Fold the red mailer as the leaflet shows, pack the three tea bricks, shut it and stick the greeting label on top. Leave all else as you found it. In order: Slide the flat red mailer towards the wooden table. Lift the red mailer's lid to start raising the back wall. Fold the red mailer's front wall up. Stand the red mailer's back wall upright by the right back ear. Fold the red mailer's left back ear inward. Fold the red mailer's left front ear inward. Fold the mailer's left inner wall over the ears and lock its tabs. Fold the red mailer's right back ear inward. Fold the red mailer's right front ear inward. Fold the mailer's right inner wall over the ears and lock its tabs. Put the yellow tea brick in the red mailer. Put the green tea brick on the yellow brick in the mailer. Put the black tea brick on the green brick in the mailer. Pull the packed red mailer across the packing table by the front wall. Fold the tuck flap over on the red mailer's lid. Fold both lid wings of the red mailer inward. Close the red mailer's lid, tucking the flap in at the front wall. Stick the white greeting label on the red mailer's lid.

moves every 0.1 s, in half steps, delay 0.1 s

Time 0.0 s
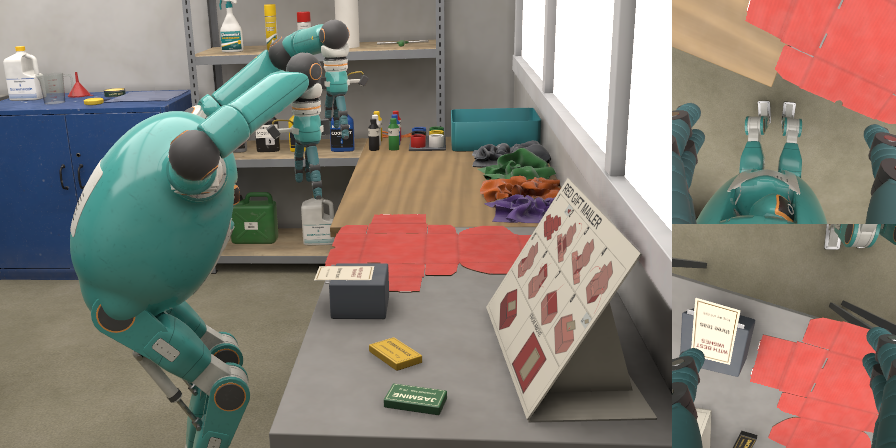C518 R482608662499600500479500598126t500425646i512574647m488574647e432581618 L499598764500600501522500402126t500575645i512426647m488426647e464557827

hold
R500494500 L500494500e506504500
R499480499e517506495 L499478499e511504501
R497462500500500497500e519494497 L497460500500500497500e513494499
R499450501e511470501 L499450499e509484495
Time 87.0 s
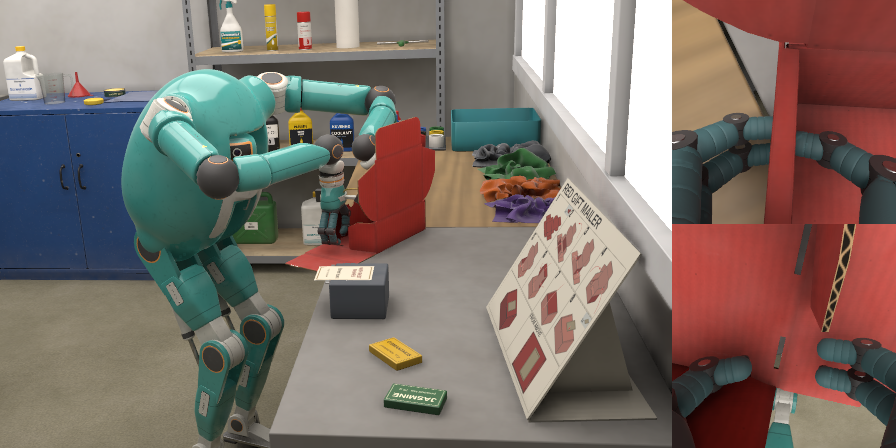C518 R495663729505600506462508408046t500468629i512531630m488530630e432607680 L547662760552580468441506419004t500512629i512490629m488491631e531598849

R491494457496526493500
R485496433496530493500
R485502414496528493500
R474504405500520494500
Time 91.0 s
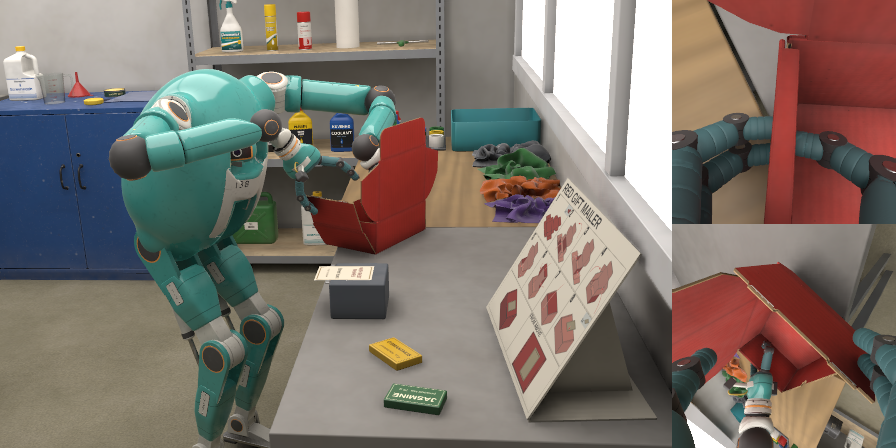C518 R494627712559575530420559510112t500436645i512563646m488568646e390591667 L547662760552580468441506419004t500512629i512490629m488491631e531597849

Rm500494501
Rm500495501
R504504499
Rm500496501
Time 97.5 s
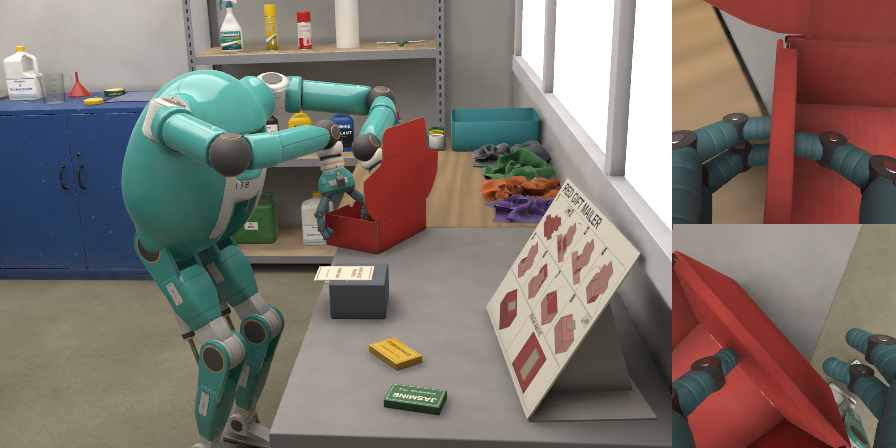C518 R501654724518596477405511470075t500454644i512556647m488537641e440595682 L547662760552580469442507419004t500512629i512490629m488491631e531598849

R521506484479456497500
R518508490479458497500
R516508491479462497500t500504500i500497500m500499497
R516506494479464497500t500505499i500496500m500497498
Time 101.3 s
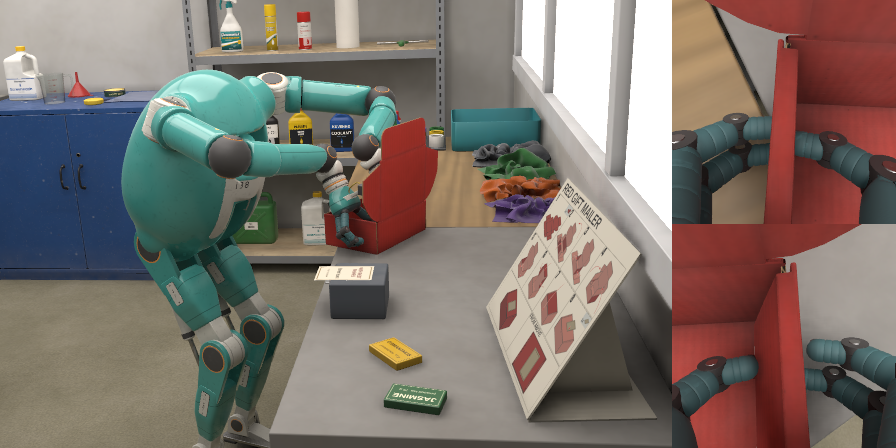C518 R511662717540585466439497421027t500473630i512523629m488513630e439597682 L547662760552580469442506419004t500512629i512490629m488491631e531598849

Rm500487495
Rt500514494i500498500m500487494
Rt500514493m500486493
hold
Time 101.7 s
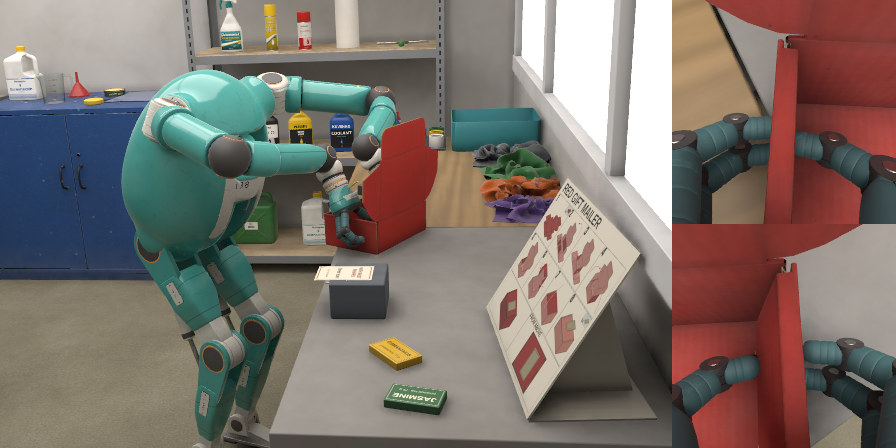C518 R511662717540585466439497421025t500474630i512520628m488513631e439597682 L547662760552580469442506419004t500512629i512490629m488491631e531598849

Rt500515492i500498499
Rt500516492i500496499m500483492
hold
Rt500515493i500495499m500483492
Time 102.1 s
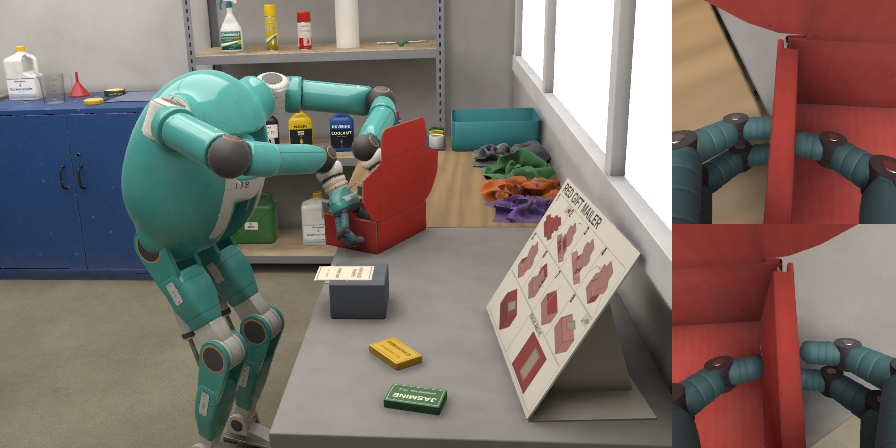C518 R511662717539585466439496421019t500478629i512518627m488511630e439597682 L547662760552580469442506419004t500512629i512490629m488491631e531598849

Rt500514493i500496499m500483492
Ri500496499m500482492
R505502506t500512494i500496499m500482491
Rt500512494i500495499m500481490
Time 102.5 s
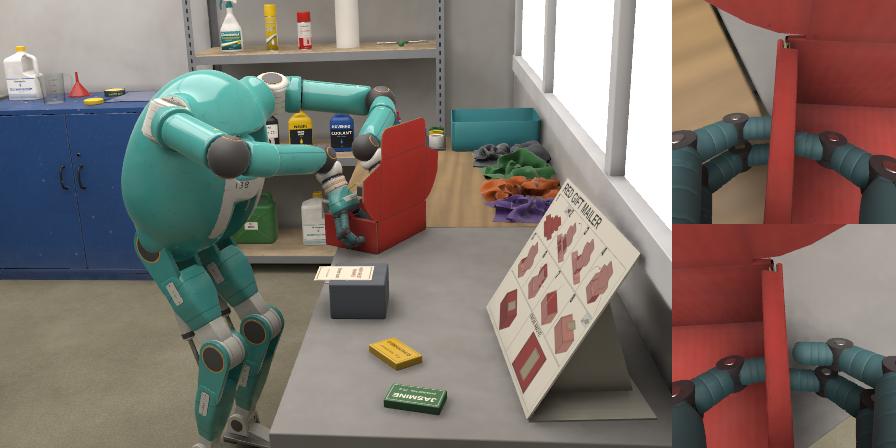C518 R511663716539585465439496421007t500486628i512513626m488507629e439597682 L547662760552580469442507419004t500512629i512490629m488491631e531598849

Rt500513493m500479489
Rt500513492i500496499m500478488
Rt500514491i500496499m500477486
Rm500476486
Rm500476485
Rt500515490m500476484
hold
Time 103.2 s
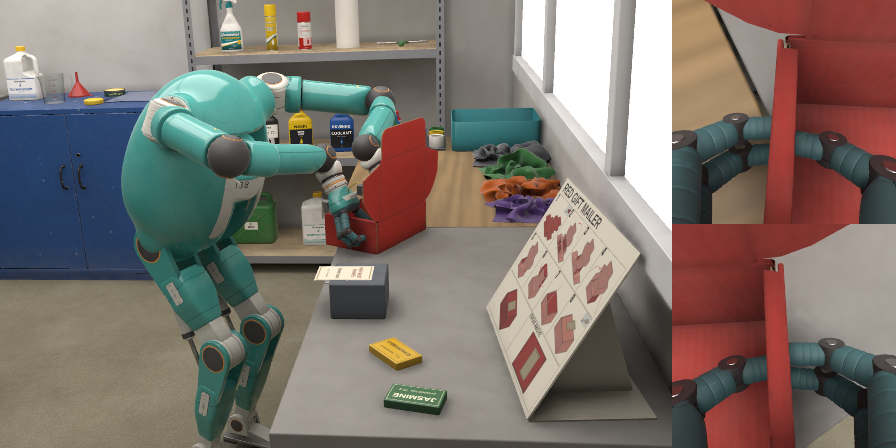C518 R511662716539585465439496421004t500487629i512509626m488507631e439597682 L547662760552580469442507419004t500512629i512490629m488491631e531598849

hold
R508508506500500497500t500513492i500498499m500479487
R508514506495500494500t500510494i500501500m500480489
R507518505491498490500t500508495i500502501m500482490
R507524505489498488500t500507496i500502501
R507528505489500488500t500508495i500502501m500485495
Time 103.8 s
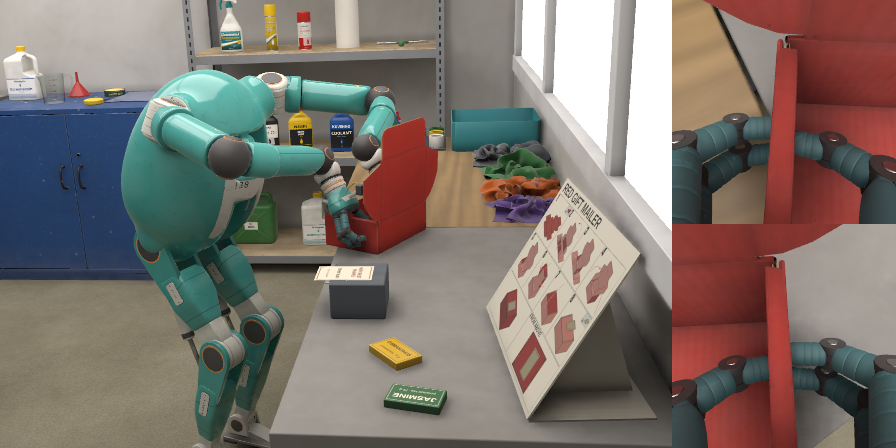C518 R511662716543582462439495421005t500487629i512510626m488508630e439597682 L547662760552580469442507419004t500512629i512490629m488491631e531598849

R507532505489500488500t500507495i500502501m500486495
R505534503488500487500i500502501m500486495
Rt500506496m500486495
hold
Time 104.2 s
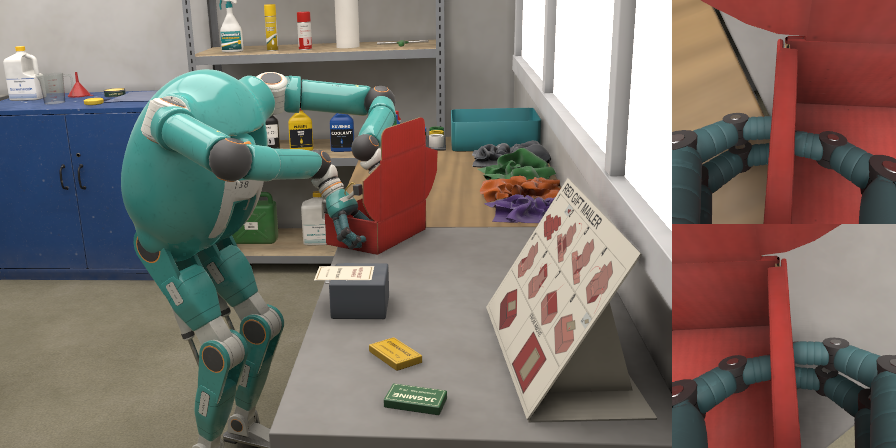C518 R512662716547578458439494421006t500487629i512512627m488508632e440599683 L547662760552580469442507419004t500512629i512490629m488491631e531598849

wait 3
R504536502t500505497i500501501
hold
hold
R503518500492500494500t500503498m500491497 L501516499499500496500t500489493i500507496m500512494
R501504499496498498500t500501500m500498500 L501504499500500500500t500498499i500502499m500502499
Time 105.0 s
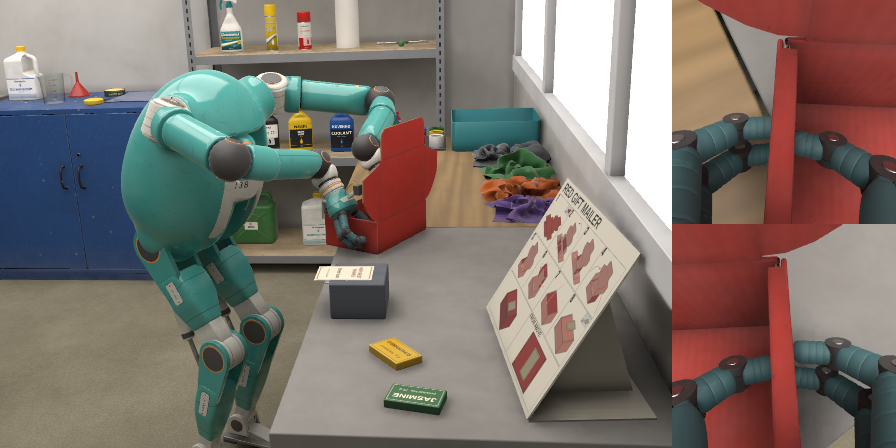C518 R512663716546578459439494421006t500487629i512513628m488508632e440599683 L547662760552580469442507419004t500512629i512490629m488491631e531598849

R504500499496500496500t500499500i500501500m500501500 L501500499t500501500i500499500m500499500
R503492500t500498500i500502500m500503500 L500496497t500503500i500497500m500498500
R491464508t500497499i500504500m500504500 L496480501t500503500i500496500m500497500
R482430516t500494499i500507500m500508499 L490460507t500506500i500494500m500492499
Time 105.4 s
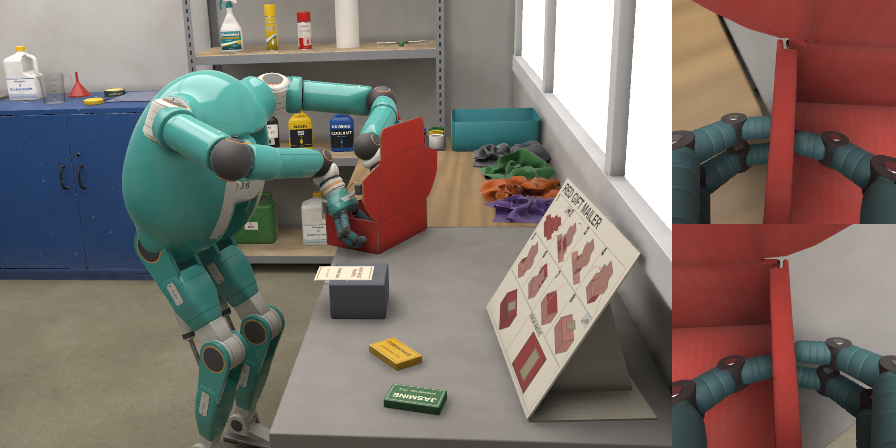C518 R512662716545579459439494421009t500485629i512514629m488510633e440598682 L547662760551580470442506419008t500514630i512488630m488489632e531597849

R470404524t500488501i500514501m500518498 L482442513t500514499i500486500m500483498
R459400526501500501500i500510502m500514499 L476432519t500512500i500488501m500486499
R437428508508498512500i500505502e467446478 L475426520t500508500
R417464485514496522500i500501501e438456464 L470428527503500503500m500497500
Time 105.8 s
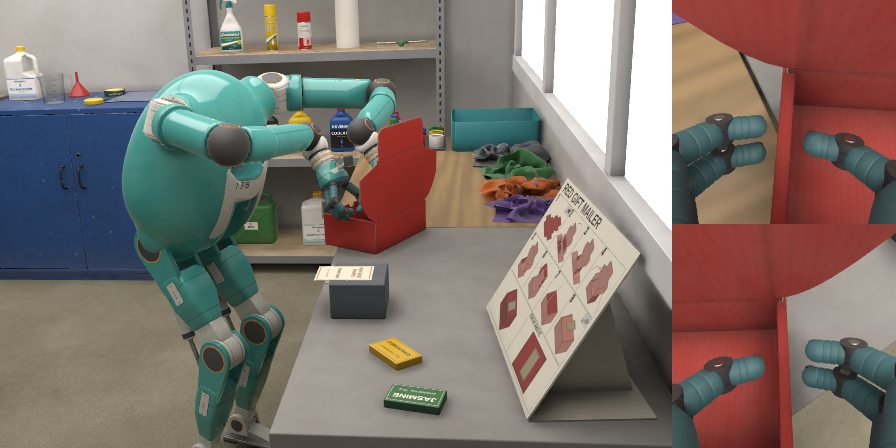C518 R506642720547578458439494421031t500476630i512525629m488523631e439588681 L544649762552579469442506419031t500525629i512478630m488477631e532591851

R408482475519494524500e419466460 L460442557508498512500e496450544
R412486477517494522500m500500499 L449456594510496520500e490450573
R447490489511496515500 L444462612511494525500e484452590
R485500498 L444468614513494529500e475456589
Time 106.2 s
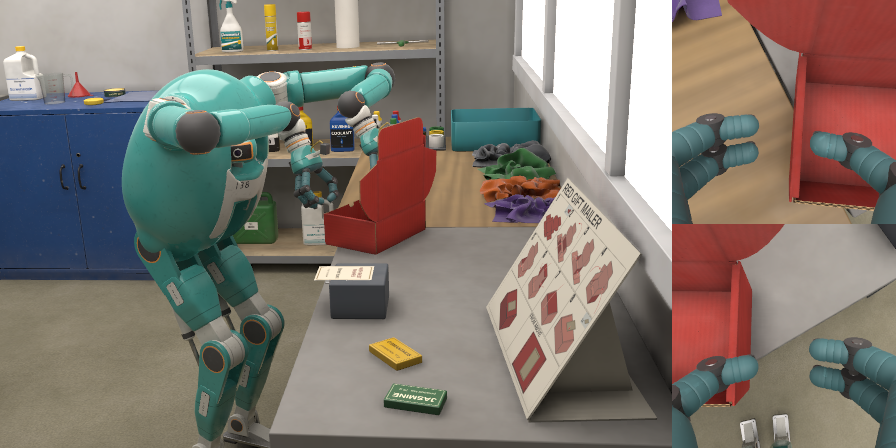C518 R487636716535588470443494418036t500473630i512526630m488526631e422580673 L535635775546584473443505418037t500528629i512474630m488474631e531580862

L446466613515492529500
R501502499t500500499 L444464612514492528500
L443464613514494528500
L446466607516494526500
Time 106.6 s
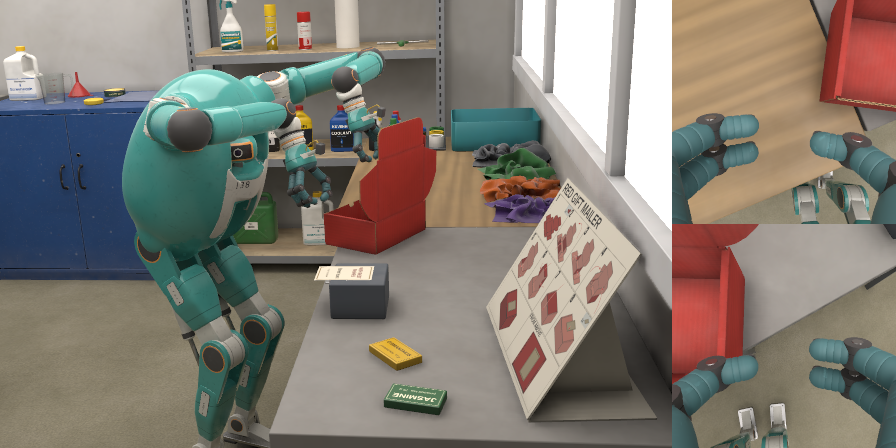C518 R485636716533590472444494417036t500473630i512526631m488526630e420579672 L522627800530594483446501416037t500528629i512474630m488474631e524571882

L457474584512494522500
L473484557509496516500
L479488543508498512500
L481486541507498510500e476502530
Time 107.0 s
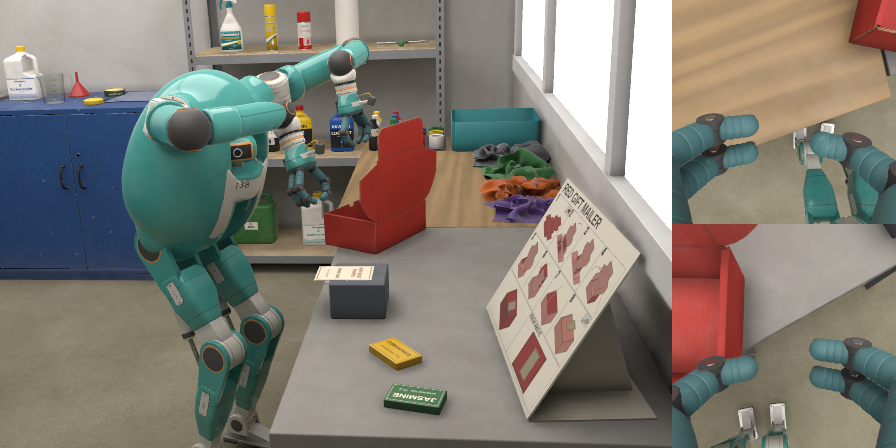C518 R484636716533590471444494417036t500473629i512526630m488526630e420579672 L512621818515598491449500414037t500528629i512474630m488474631e514565897

L479486543507496510500e478512533
L486494529e488512519
L497498511e497508505
L501500501501500501500
